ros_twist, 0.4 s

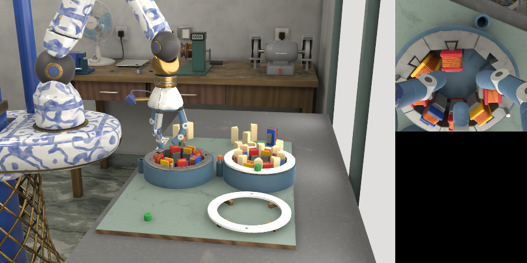R 373 -152 111, -3 0 -100, 37 93 -1, 35, tips 0 -26 147, 23 13 147, -21 12 146. Base. Camera 421 -1359 528, 3 95 -31, 100 -4 -1

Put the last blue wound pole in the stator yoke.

twist: {linear: {x: 0.204, y: 0.138, z: 0.025}, angular: {x: -0.01, y: -0.02, z: -0.85}}
gripper: {position: 0.037}
thumb: {thumb_x: 0.000, thumb_y: 0.001, thumb_z: -0.002}
index: {index_x: 0.000, index_y: 0.000, index_z: 0.000}
middle: {middle_x: 0.000, middle_y: 0.000, middle_z: 0.000}
cmd_vel: {linear: {x: 0.000, y: 0.000}, angular: {z: 0.000}}
